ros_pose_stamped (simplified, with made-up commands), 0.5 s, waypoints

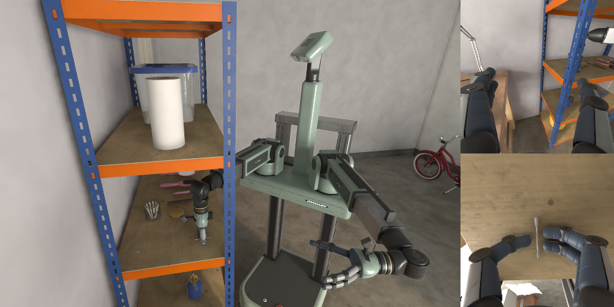R 587 -191 -1, 0 0 -100, -71 -71 0, 16, tips 0 -17 129, 12 16 130, -12 16 130. L 620 284 182, 48 -88 -7, -88 -48 -4, 126, tips 0 75 145, 12 -74 147, -12 -74 147. Camera 1206 369 733, -77 -52 -38, -56 83 0
right_pose: {position: {x: 0.5872, y: -0.1912, z: -0.0011}, orientation: {x: -0.924, y: 0.382, z: 0.001, w: 0.001}}
right_gripper: {position: 0.0160}
right_thumb: {thumb_x: 0.0000, thumb_y: -0.0173, thumb_z: 0.1292}
right_index: {index_x: 0.0115, index_y: 0.0158, index_z: 0.1302}
right_middle: {middle_x: -0.0115, middle_y: 0.0158, middle_z: 0.1302}
left_pose: {position: {x: 0.6202, y: 0.2836, z: 0.1823}, orientation: {x: 0.622, y: -0.384, z: 0.593, w: 0.338}}
left_gripper: {position: 0.1261}
left_thumb: {thumb_x: 0.0000, thumb_y: 0.0752, thumb_z: 0.1454}
left_index: {index_x: 0.0115, index_y: -0.0741, index_z: 0.1465}
left_middle: {middle_x: -0.0115, middle_y: -0.0741, middle_z: 0.1465}

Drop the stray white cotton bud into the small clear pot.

right_pose: {position: {x: 0.5874, y: -0.1907, z: -0.0002}, orientation: {x: -0.926, y: 0.377, z: -0.002, w: -0.001}}
right_gripper: {position: 0.0063}
right_thumb: {thumb_x: 0.0000, thumb_y: -0.0128, thumb_z: 0.1296}
right_index: {index_x: 0.0115, index_y: 0.0115, index_z: 0.1306}
right_middle: {middle_x: -0.0115, middle_y: 0.0115, middle_z: 0.1306}
left_pose: {position: {x: 0.6206, y: 0.2832, z: 0.1822}, orientation: {x: 0.622, y: -0.384, z: 0.593, w: 0.338}}
